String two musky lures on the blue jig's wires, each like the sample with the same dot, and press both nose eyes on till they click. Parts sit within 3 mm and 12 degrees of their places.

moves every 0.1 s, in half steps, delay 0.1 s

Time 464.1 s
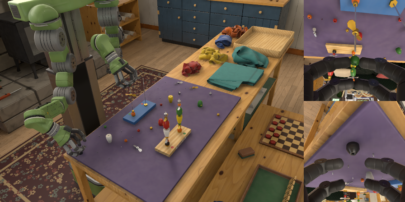C535 R405709466562578510485500599030t519477631i518523631m482523631r482477631e371681535 L464662523554577467553500585010t518513631i518487631m482493630r482507630e430661606

R501530501m500495500 L500522503
R500520503i500495500m500495500r500505500 L500530503
Ri500495500m500495500r500505500 L500538503i500502500
Rt500498499i500498499m500499499r500501499 L500538503t500499500i500501500
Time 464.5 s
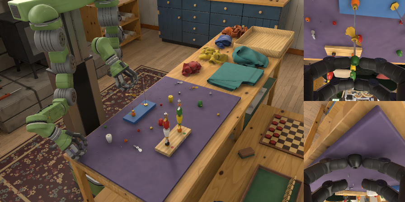C535 R405713466562578509485500599019t519484631i518519631m482517631r482483631e371682535 L464667523554577467553499585010t518513631i518487631m482493630r482507630e430663608

Rm500500499 L499536501t500501500i500499500m500499500r500501500
L499524501t500502500m500498500r500502500
Rt500502500i500497500m500498500r500502500 Lt500503500i500498499m500497500r500503500
Rr500502500 Lt500503500i500497500m500497500r500503500
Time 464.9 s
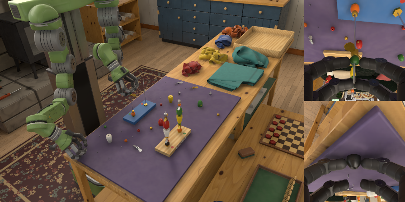C535 R405713466562578509485500599020t519482629i518518630m482516630r482483630e371682535 L464673523554577467553499585012t518515631i518486631m482492630r482508630e430665610

Lt500505499i500494499m500492500r500508500
Rt500501500 Lt500504500i500495500m500491501r500509501
Ri500498499 Lm500492501r500508501
Lt500501500r500505501
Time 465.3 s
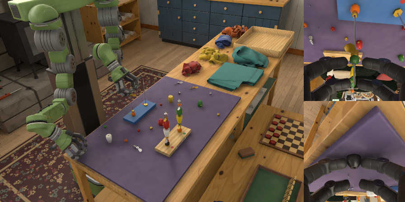C535 R405713466562578509485500599019t519482630i518517631m482514630r482485630e371682535 L464673523554577467553500585022t518519631i518481630m482484630r482516630e430665610

R501502501 L500500503
R501488501 L490486507t500503500i500496500m500495500r500505500
R504472504 L481472515t500503500
R519464509499502499500 L476456527i500497500
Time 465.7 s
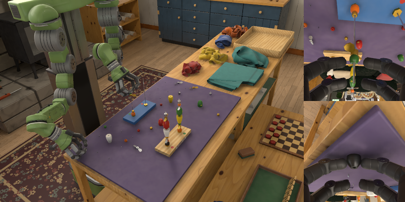C535 R405710466562578509485500599019t519482630i518517630m482514630r482485630e371681535 L462670524554577467553500585028t518522631i518478631m482479631r482521631e430664610

R539464514499508499500 L480446536
R566460523500514500500 L508450545499502501500
R588454532500518500500 L542462552
R602450537500520500500 L579478559501502501500
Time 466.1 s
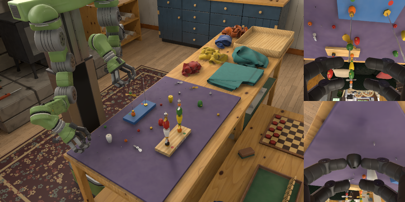C535 R415703469562578505492500600019t519482630i518517630m482514630r482485630e372681540 L461660531553577465554500584030t518523631i518477631m482477631r482523631e430661614

R607448541501522499500 L602494564503502500500
R605444545500522497500 L612516562501502499500
R600440551499522499500 L612532559499502499500
R592436557499526499500 L611538556499502499500
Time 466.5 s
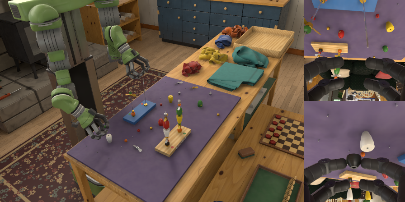C535 R437691478562578495508500600019t519482630i518517630m482514630r482485630e372680543 L483660544552578465556500583030t518523631i518477631m482477631r482523631e431665621

R583432563500530497500e500490500 L613540555501502499500e508528497
R574430570500530497500e514488488 L613542555e509516490
R568428576501530499500e525484482 L613542555
R563428582501532499500e533474484 L609542559499502499500e525516488
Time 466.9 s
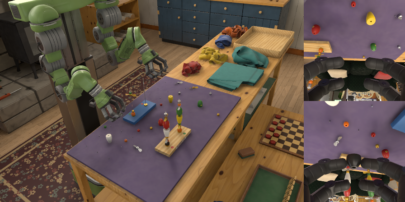C535 R454676491560578481529501596019t519482630i518517630m482514630r482485630e374678541 L506668555551578464557500582030t518523631i518477631m482477631r482523631e433669621

R559436587501532499500e543468491 L605542563e532520489
R557446595501530499500e554468498 L598544568500502497500e535516491
R554454604500526497500 L586540566
R549466613500520500500 L563532552
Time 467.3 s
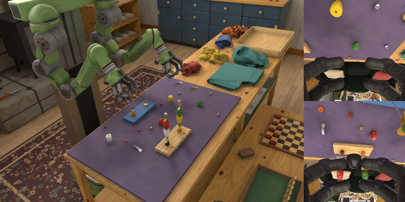C535 R468662512554578467552501586019t519482630i518517630m482514630r482485630e384672541 L530677570551578463559500581030t518523631i518477631m482477631r482523631e439672619

R543476616501516499500 L540522536501500499500
R539486614501514499500 L518514519
R535492610501514499500 L505506507500500500500
R528498591501510499500
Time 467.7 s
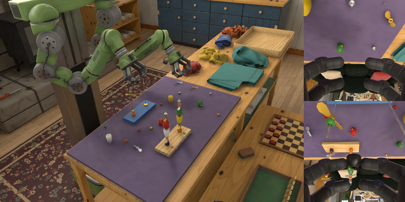C535 R476658533550578462561501580019t519482630i518517630m482514630r482485630e393665548 L535680575551578463559500581030t518523631i518477631m482477631r482523631e441673619

R520506564501508499500
R511516535
R503522514e507508507 Le504494498
R499518504
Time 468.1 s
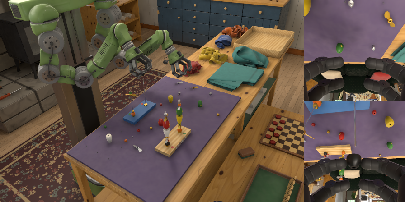C535 R480659545548578459565501576019t519482630i518517630m482514630r482485630e396664551 L535680575551578463559500581030t518523631i518477631m482477631r482523631e441673619

hold
hold
hold
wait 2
R496502499 L497500497
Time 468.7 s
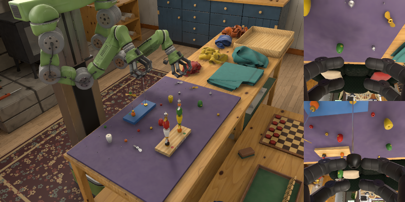C535 R480661545548578459564500576019t519482630i518517630m482514630r482485630e396665551 L535680575551578463559500581030t518523631i518477631m482477631r482523631e441673619

R494502497 L496500496
hold
hold
hold
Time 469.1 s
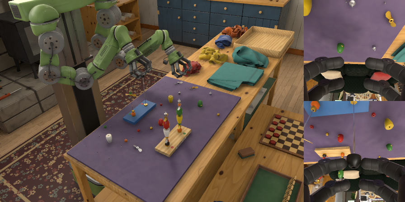C535 R480661545548578459564500576019t519482630i518517630m482514630r482485630e395665551 L535680574551578463559500581030t518523631i518477631m482477631r482523631e441673619

R499510499
R499518499
R499524499
R499526499 L497500500
R497540500
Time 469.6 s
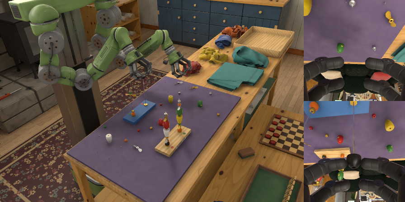C535 R480664544548578459565500576019t519482630i518517630m482514630r482485630e394667551 L535680574551578463559500581030t518523631i518477631m482477631r482523631e441673619

R497554500
R497574500
R497588500
R497594500
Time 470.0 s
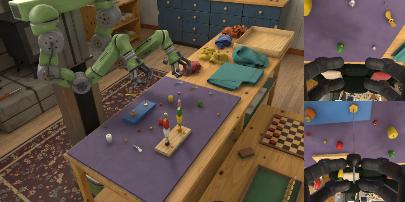C535 R480679544548578459565500576019t519482630i518517630m482514630r482485630e388673549 L535680574551578463559500581030t518523631i518477631m482477631r482523631e441673619

R497594500
R497594500
R497592500
R497576500i500499500
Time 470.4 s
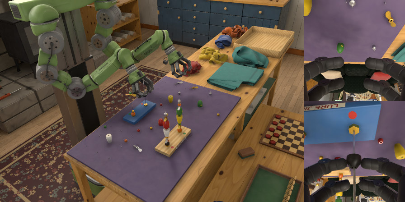C535 R480699544548578459565500576019t519482630i518517630m482514630r482485630e381678546 L535680574551578463559500581030t518523631i518477631m482477631r482523631e441673619

R497554500t500499500i500501500m500501500r500499500
R497528500t500498500i500502500m500502500r500498500
Rt500497500i500502500m500503500r500497500
Rt500497500i500503500m500503500r500497500
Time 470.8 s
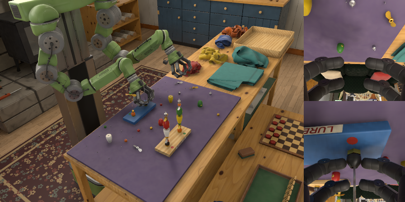C535 R480706544548578459565500576021t519481630i518518630m482515630r482484630e379680546 L535680574551578463559500581030t518523631i518477631m482477631r482523631e441673619

Rt500496500i500505500m500507500r500494500
Ri500504500r500495501
Rr500496501
hold
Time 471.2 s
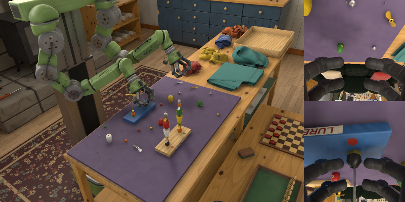C535 R480706544548578459564500576030t519477630i518523631m482522630r482479630e379680546 L535680574551578463559500581030t518523631i518477631m482477631r482523631e441673619

R494494503r500499500
R486482512m500501501r500499500
R475460521
R466438528
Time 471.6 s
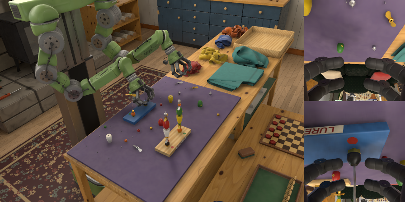C535 R478703546548578459564500576031t519476630i518523631m482523630r482478630e379679546 L535680574551578463559500581030t518523631i518477631m482477631r482523631e441673619

R464418527
R470402524
R477390517
R484382512e543460524
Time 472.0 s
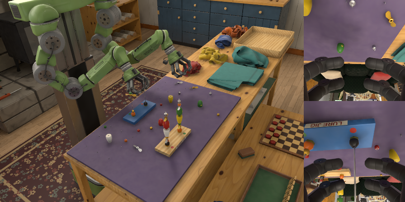C535 R472685551549578460564500577031t519477630i518523631m482523631r482477631e381674548 L535680574551578463559500581030t518523631i518477631m482477631r482523631e441673619

R484384496
R483396477
R484424447 L491508495500498500500t500503500i500497500m500497500r500503500
R484454417500498500500 L481518485501492499500
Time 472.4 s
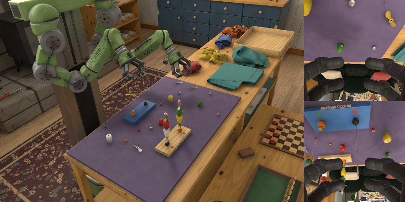C535 R469662549548578460564500577031t519477630i518523631m482523631r482477631e386666549 L535680574551578463559500581030t518523631i518477631m482477631r482523631e440673619

R484484393 L466538469501484499500
R485504380500498500500e458488469 L448558453500474500500e478510504
R486516376499498501500 L438570443500468500500e460520515
R486520373497498500500 L434574442499466499500
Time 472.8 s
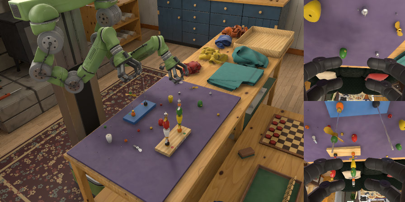C535 R466659526548578461563500578031t519477630i518523631m482523631r482477631e380665544 L528689567555578471547500588035t518526631i518474631m482474631r482526631e432676621

R486522376499498499500 L443566450499470499500
R489520376499498499500 L460546464499478499500
R489522376499496499500 L476528478500488500500
R489522376 L488514492
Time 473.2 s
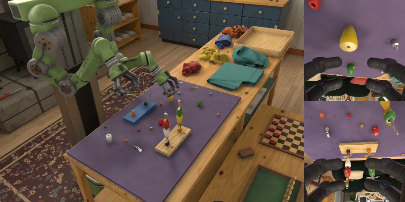C535 R463663497550578463561500580031t519477630i518523631m482523631r482477631e380669540 L517701558561577483528499596036t518526631i518474631m482474631r482526631e430678623

R483528379499498499500
R475538382
R467552394497498500500
R462560408
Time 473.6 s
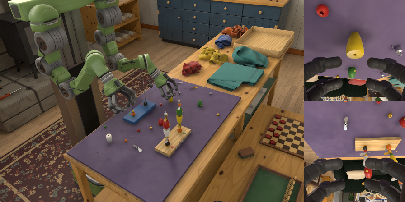C535 R459669475551578463559499580031t519477630i518523631m482523631r482477631e381671535 L516702557561578483528499596036t518526631i518474631m482474631r482526631e430678623

R463560431
R471548455
R483530477
R493514493
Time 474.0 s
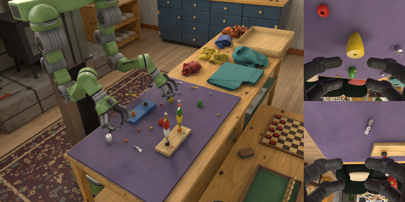C535 R453679461551578463559500581031t519477630i518523631m482523631r482477631e379675534 L516702557561578483528499596036t518526631i518474631m482474631r482526631e430678623

R497506500500500500500
hold
hold
hold
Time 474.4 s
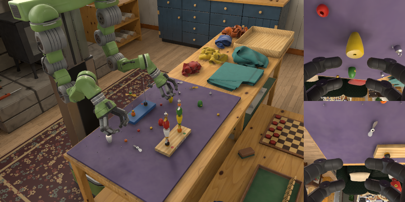C535 R452680461551578463559500581031t519477630i518523631m482523631r482477631e379675534 L516702557561578483528499596036t518526631i518474631m482474631r482526631e430678623

hold
R500500503 L500502503
hold
R500502503
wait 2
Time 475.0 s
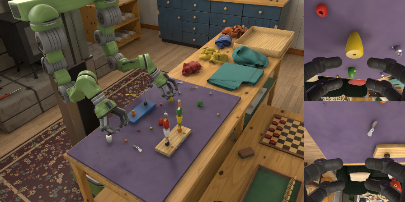C535 R453680461551578463559500581031t519477630i518523631m482523631r482477631e379675534 L517702557561578483528499596036t518526631i518474631m482474631r482526631e430678623

L499514501
L496526502t500495500i500503500m500503500r500497500
L496534502t500493500i500505500m500505500r500495500
L499532501i500505500
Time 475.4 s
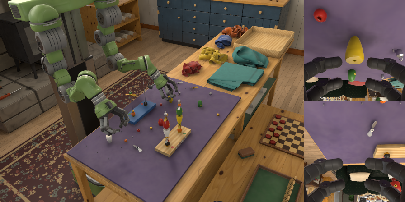C535 R453680461551578463559500581031t519477630i518523631m482523631r482477631e379675534 L516707558561578483528499596028t518521631i518477631m482477631r482523631e429679624

L501520501t500497500i500505500m500505500r500495500
L499508501t500499500i500505500m500505500r500495500
Lt500502500i500502500m500505500
Lt500502499i500502499m500501499r500499499
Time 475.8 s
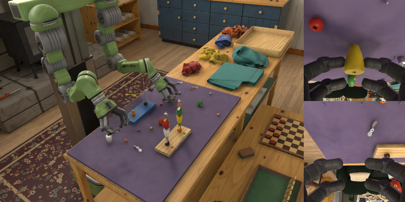C535 R453680461551578463559500581031t519477630i518523631m482523631r482477631e379675534 L516708557561578483528499596024t518520631i518480631m482482631r482518631e429679625

Li500501499
Lt500498499i500503499m500501499r500498499
Lr500498500
hold
Li500503499
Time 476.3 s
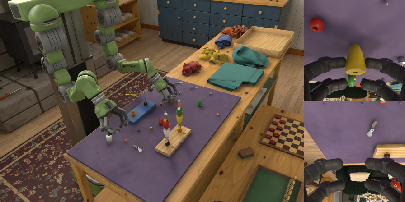C535 R453680461551578463559500581031t519477630i518523631m482523631r482477631e379675534 L516708557561578483528499596023t518520630i518481630m482483629r482516630e429679625

hold
L499498501
L499486501
L497472500
